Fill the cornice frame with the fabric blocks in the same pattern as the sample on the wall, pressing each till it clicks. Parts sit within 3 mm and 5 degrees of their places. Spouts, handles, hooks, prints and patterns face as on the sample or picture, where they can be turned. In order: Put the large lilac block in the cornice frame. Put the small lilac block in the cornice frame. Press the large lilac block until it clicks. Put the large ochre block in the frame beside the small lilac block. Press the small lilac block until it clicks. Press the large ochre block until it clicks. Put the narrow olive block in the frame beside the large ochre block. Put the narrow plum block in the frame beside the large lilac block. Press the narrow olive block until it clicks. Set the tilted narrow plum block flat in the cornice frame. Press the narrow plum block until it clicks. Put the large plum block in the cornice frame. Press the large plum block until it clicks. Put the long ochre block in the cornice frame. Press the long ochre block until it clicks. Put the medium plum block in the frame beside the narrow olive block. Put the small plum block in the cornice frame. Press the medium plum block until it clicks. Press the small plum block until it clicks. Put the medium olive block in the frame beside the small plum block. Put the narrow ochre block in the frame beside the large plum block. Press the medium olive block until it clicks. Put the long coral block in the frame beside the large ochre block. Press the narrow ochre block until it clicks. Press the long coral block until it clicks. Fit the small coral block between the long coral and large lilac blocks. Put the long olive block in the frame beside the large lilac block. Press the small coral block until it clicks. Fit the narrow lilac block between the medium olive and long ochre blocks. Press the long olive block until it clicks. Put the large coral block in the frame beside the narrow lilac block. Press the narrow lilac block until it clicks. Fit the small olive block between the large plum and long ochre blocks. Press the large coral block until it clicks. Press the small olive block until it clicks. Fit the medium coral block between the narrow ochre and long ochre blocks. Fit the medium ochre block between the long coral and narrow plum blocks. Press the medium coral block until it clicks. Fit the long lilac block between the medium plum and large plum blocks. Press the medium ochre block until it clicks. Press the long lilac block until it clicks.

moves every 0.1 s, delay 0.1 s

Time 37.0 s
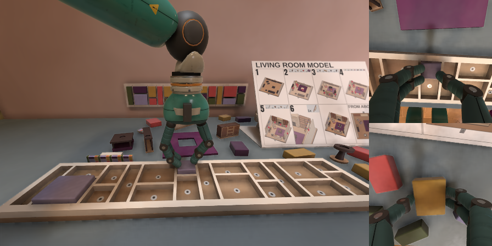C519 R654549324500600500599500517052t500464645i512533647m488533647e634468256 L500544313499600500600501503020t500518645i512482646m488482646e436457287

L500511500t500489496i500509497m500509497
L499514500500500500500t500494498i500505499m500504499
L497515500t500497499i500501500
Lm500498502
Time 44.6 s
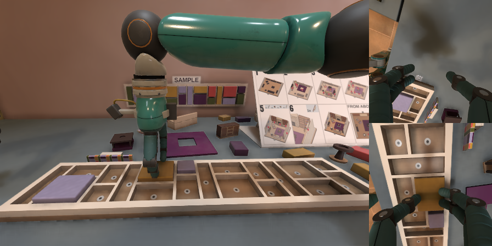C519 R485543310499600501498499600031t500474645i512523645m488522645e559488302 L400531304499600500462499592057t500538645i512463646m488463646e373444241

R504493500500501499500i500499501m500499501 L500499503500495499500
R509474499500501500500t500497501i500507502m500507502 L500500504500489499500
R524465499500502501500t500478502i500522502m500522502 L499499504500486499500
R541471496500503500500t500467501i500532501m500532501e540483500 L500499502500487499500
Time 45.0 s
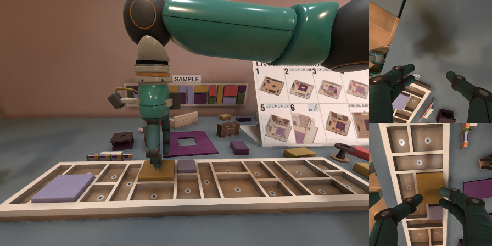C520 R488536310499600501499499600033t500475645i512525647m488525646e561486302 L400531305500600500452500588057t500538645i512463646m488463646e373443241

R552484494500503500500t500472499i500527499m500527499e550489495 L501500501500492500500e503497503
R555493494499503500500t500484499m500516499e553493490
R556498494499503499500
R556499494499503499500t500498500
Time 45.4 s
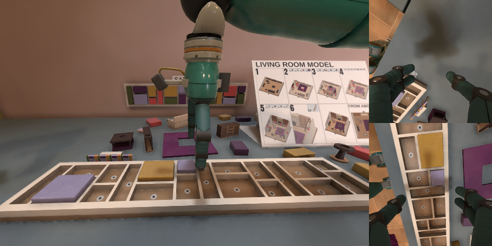C519 R510530307499600501504499600093t500444646i512554647m488554647e581481300 L400530306500600500444500583057t500538645i512463646m488463646e374443242

R556499494499504499500
R554500494499504500500
R546500495499503500500
R538500496
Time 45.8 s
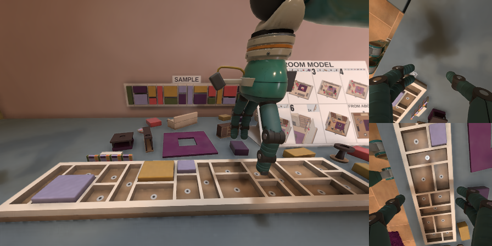C519 R534529304499600501509500600095t500443646i512556646m488555647e604478290 L400531306500600500444500583057t500538645i512463646m488463646e374443242

R530500497500502499500
R524500498
R513500499
R504500500
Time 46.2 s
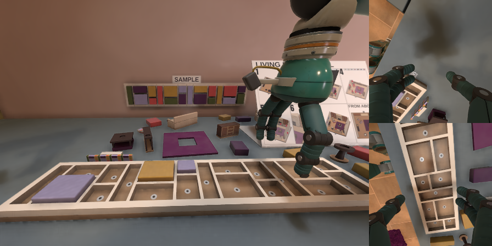C519 R546529303500600501511499599095t500443646i512556646m488555647e616474281 L400531306500600500444500583057t500538645i512463646m488463646e374443242

hold
hold
B502499497
B506497490
B512495479
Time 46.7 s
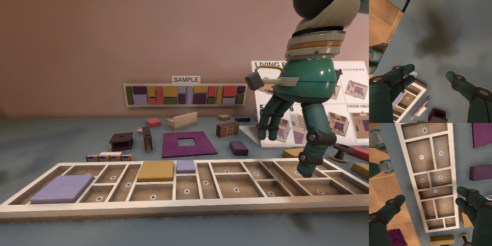C519 R546529303500600500511499599095t500443646i512556646m488555647e617474280 L400531306500600500444500583057t500538645i512463646m488463646e374443242

B519492467
L500501502499500500500 B525489456
B530486447
B535483439
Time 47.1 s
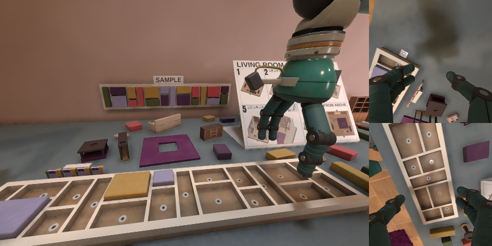C519 R546529303500600501511499599095t500443646i512556646m488555647e615474281 L400531306500600500444500583057t500538645i512463646m488463646e373443238

B538481433
B541480427
L501500500 B543479423
B544478421
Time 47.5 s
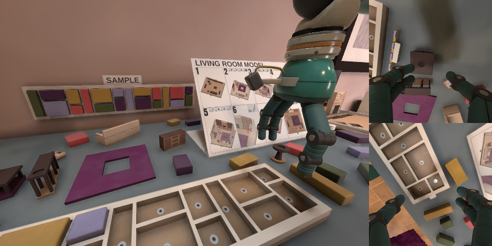C519 R546529303500600501511499599095t500443646i512556646m488555647e617474280 L400531306500600500444501583057t500538645i512463646m488463646e374443242

B544478421
B543478423
B542479426
B540481430
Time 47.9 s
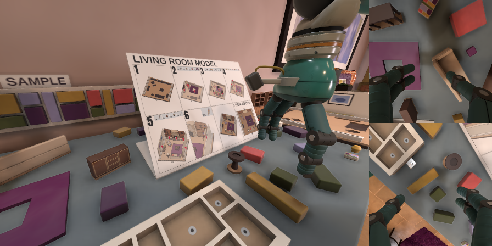C520 R546529303500600500511500599095t500443646i512556646m488555647e617473280 L400531306500600499444501583057t500538645i512463646m488463646e374443242

B536483436
B531485444
B526487453
B521490463
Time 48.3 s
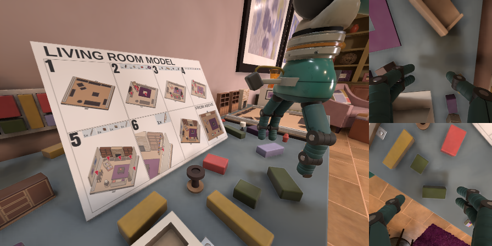C520 R546529303500600500511500599095t500443646i512556646m488555647e615473280 L400531306500600499444501583057t500538645i512463646m488463646e373443238

B515493474
B509497485
hold
hold
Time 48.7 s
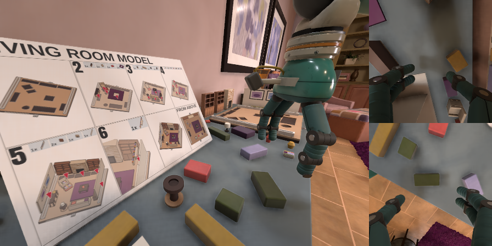C520 R546529303500600500511500599095t500443646i512556646m488555647e617473280 L400531306500600499444501583057t500538645i512463646m488463646e374443242

hold
hold
hold
hold
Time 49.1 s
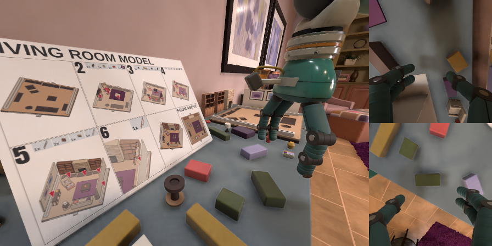C519 R546529303500600500511500599095t500443646i512556646m488555647e617474280 L400531306500600500444500583057t500538645i512463646m488463646e374443242

hold
R496510499500501500500 L502500513500495500500
R492520500 L505501528500490500500
R491522500499502500500 L507503539500487500500
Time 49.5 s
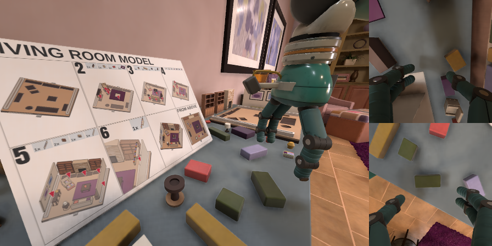C519 R545532303500600500512500599095t500443646i512556646m488555647e616475281 L401531310500600500440500580057t500538645i512463646m488463646e375443244

R493517500 L507504543500486500500
R496510500 L506509538500486500500
L505514529501488500500
L503518518501491500500
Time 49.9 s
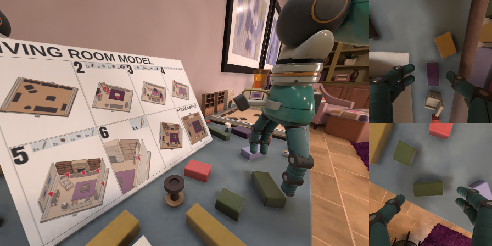C519 R542538303501600500514500599095t500443646i512556646m488555647e614480282 L403534326501600499425501566057t500538645i512463646m488463646e383447258

L501517509501493501500
L500511503
L499504501500498500500
hold
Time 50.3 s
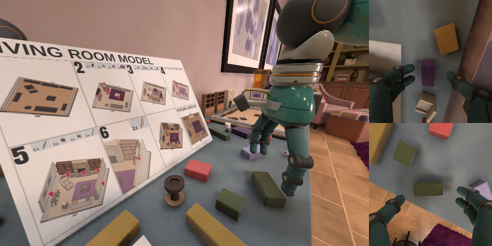C519 R543538303500600500514500599095t500443646i512556646m488555647e614480282 L404539330500600500420500560057t500538645i512463646m488463646e387451263

hold
R500512498t500506500i500495500m500497500 L504512501t500496500i500504500m500504500
R500524495501501501500i500494500m500496500 L507524502t500495500i500505500m500505500
R500525496i500494500m500496500 L506526501500500500500t500495500e506510508
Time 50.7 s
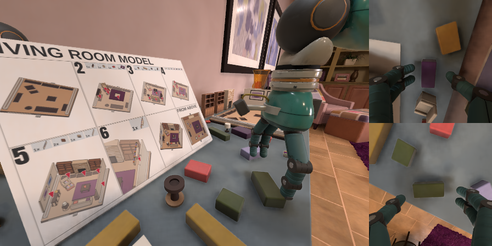C519 R542542302500600500514500599091t500446646i512554646m488554647e614481282 L405543330500600500419500559054t500536645i512465646m488464646e387452264

R500519499i500494500m500496500 L503519501t500495500i500505500m500505500
R500512500i500494500m500496500 L501511501t500495500i500505500m500505500
R500506500t500501500i500494500m500496500 L499506499t500495500i500505500m500505500
Rt500502500i500494500m500496500 Lt500495500i500505500m500505500
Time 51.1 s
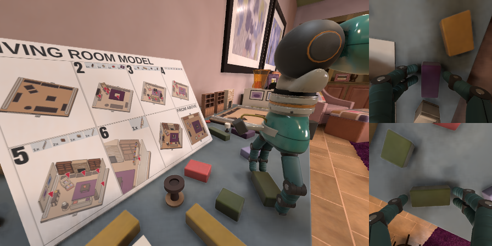C519 R542549302500600501515500599082t500449646i512547646m488549647e614485281 L406550330500600500419500559043t500530645i512470646m488470646e389456267

R500500500t500503500i500495500m500495500 Lt500495500i500505500m500505500
Rt500504500i500495500 Lt500495500i500505500m500505500
Rt500504500i500495500m500495500 Lt500495500i500505500m500504500
Rt500504500i500495500m500495500 Lt500499500i500501500m500499500
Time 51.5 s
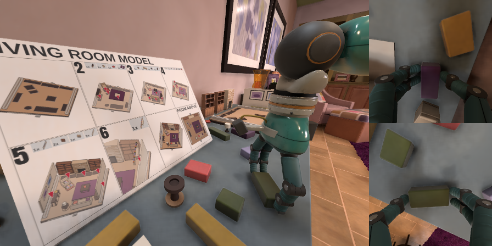C519 R543549302500600501515499599074t500452646i512541646m488545647e614485281 L406550330500600500419500559033t500525646i512475647m488475646e389456267

Rt500499500i500500501m500495500 Lt500494498i500504499m500504499
Rm500495500 Lt500488496i500508498m500508498
Rm500495500 Lt500484494i500512496m500512496
Rt500505500i500496500m500498500
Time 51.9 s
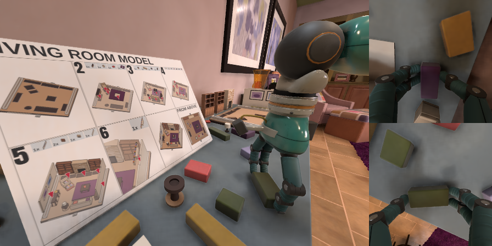C519 R542549302500600501515499599072t500452646i512541647m488540647e614485281 L406550330500600500419500559031t500524645i512475647m488476646e389456266

Rt500512499i500492499m500494499 Li500513496m500512496
Rt500518498i500488498m500489498 Lm500512497
Rt500517498i500488498m500488498
Rt500518498i500486498m500486498
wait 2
R500483500 L500486500
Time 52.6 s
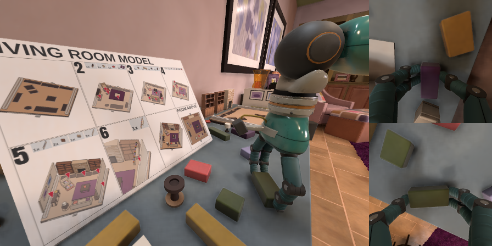C519 R542549302500600501515499599068t500454645i512539647m488539647e614485281 L406550330500600500419500559030t500523645i512476646m488476646e389456267

R499467500500499500500 L500471500500501500500
R495460499500493500500 L497463496501505500500
R490464496499487499500 L493467488500510500500
R480473492499481499500 L486474479500517500500
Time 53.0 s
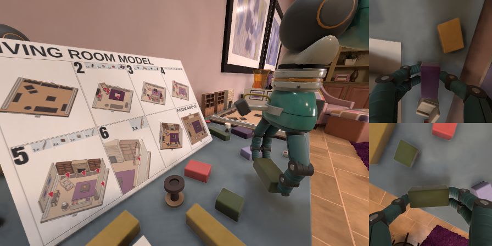C519 R542538302499600501510499599068t500454645i512539647m488539647e614480282 L406540329500600501421500561030t500523645i512476646m488476646e387451264

R471484489499477500500 L480482471500523500500
R470492489500478500500 L475490464499528500500
R476497491500482500500 L474494462500529500500
R486499495500490500500 L476497464500527501500
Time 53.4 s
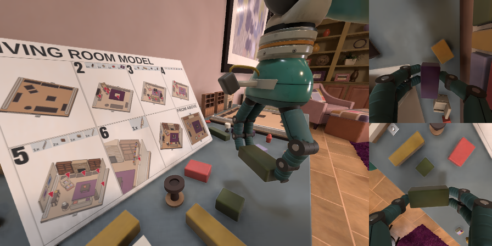C519 R531530298500600500480500598068t500454645i512539647m488539647e605479289 L398532318500600500445500583030t500523645i512476646m488476646e378446251

L480499469500523501500
L484500475499519500500
R501501500 L487500481499514500500
L493500489499508500500
